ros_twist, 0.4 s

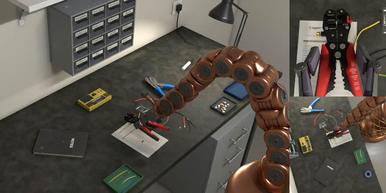R 654 96 64, 60 7 -80, 12 -99 0, 64. Camera -247 1234 1318, 49 -62 -61, -75 -66 8

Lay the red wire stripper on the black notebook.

twist: {linear: {x: 0.104, y: 0.162, z: -0.001}, angular: {x: 0.00, y: -0.01, z: 0.27}}
gripper: {position: 0.058}
